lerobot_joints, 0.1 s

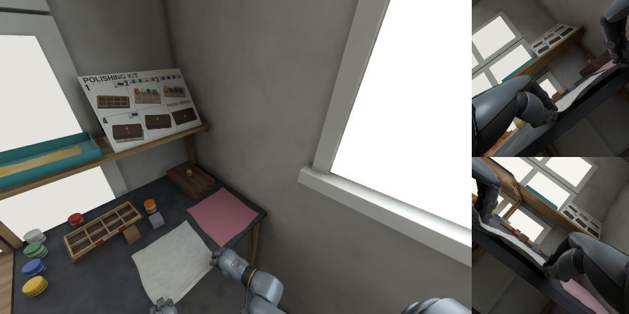R joints -17 25 -32 97 9 15 4, 487 -114 31, 64 38 -67, 58 33 75, 0, tips 15 39 125, 24 49 124, 6 50 125, -13 47 121. L joints 17 31 -89 87 -65 -90 122, 427 63 30, 74 14 -66, -65 -11 -75, 0, tips 15 -36 124, 24 -48 124, 6 -48 125, -13 -48 121. Torso joints 724. Base. Head -25 32. Camera 131 -38 721, 77 -36 -53, -42 -91 0
{"right_j1.pos": -16.7, "right_j2.pos": 24.7, "right_j3.pos": -32.0, "right_j4.pos": 96.8, "right_j5.pos": 8.6, "right_j6.pos": 15.5, "right_j7.pos": 4.0, "right_grip.pos": 0, "right_thumb_x.pos": 15.0, "right_thumb_y.pos": 38.9, "right_thumb_z.pos": 124.5, "right_index_x.pos": 23.6, "right_index_y.pos": 48.9, "right_index_z.pos": 124.4, "right_middle_x.pos": 5.6, "right_middle_y.pos": 49.9, "right_middle_z.pos": 125.5, "right_ring_x.pos": -12.6, "right_ring_y.pos": 47.2, "right_ring_z.pos": 121.3, "left_j1.pos": 16.7, "left_j2.pos": 31.0, "left_j3.pos": -88.6, "left_j4.pos": 87.1, "left_j5.pos": -64.8, "left_j6.pos": -89.9, "left_j7.pos": 122.2, "left_grip.pos": 0, "left_thumb_x.pos": 14.6, "left_thumb_y.pos": -36.3, "left_thumb_z.pos": 124.2, "left_index_x.pos": 23.6, "left_index_y.pos": -48.1, "left_index_z.pos": 124.2, "left_middle_x.pos": 5.6, "left_middle_y.pos": -48.2, "left_middle_z.pos": 124.9, "left_ring_x.pos": -12.6, "left_ring_y.pos": -47.6, "left_ring_z.pos": 121.3, "t1.pos": 724.1, "forward.pos": 0.0, "left.pos": 0.0, "turn_left.pos": 0.0, "pan.pos": -25.1, "tilt.pos": 32.0}

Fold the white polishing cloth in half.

{"right_j1.pos": -17.7, "right_j2.pos": 25.6, "right_j3.pos": -31.5, "right_j4.pos": 100.0, "right_j5.pos": 8.3, "right_j6.pos": 12.8, "right_j7.pos": 4.8, "right_grip.pos": 0, "right_thumb_x.pos": 20.0, "right_thumb_y.pos": 69.6, "right_thumb_z.pos": 111.0, "right_index_x.pos": 22.8, "right_index_y.pos": 33.1, "right_index_z.pos": 117.6, "right_middle_x.pos": 5.6, "right_middle_y.pos": 40.6, "right_middle_z.pos": 120.6, "right_ring_x.pos": -12.1, "right_ring_y.pos": 47.1, "right_ring_z.pos": 121.3, "left_j1.pos": 16.9, "left_j2.pos": 32.0, "left_j3.pos": -88.5, "left_j4.pos": 90.3, "left_j5.pos": -63.6, "left_j6.pos": -90.2, "left_j7.pos": 120.0, "left_grip.pos": 0, "left_thumb_x.pos": 20.4, "left_thumb_y.pos": -67.7, "left_thumb_z.pos": 110.4, "left_index_x.pos": 22.6, "left_index_y.pos": -31.8, "left_index_z.pos": 116.4, "left_middle_x.pos": 5.6, "left_middle_y.pos": -39.2, "left_middle_z.pos": 119.8, "left_ring_x.pos": -12.6, "left_ring_y.pos": -47.9, "left_ring_z.pos": 121.3, "t1.pos": 724.4, "forward.pos": 0.1, "left.pos": 0.0, "turn_left.pos": 0.0, "pan.pos": -25.1, "tilt.pos": 32.0}
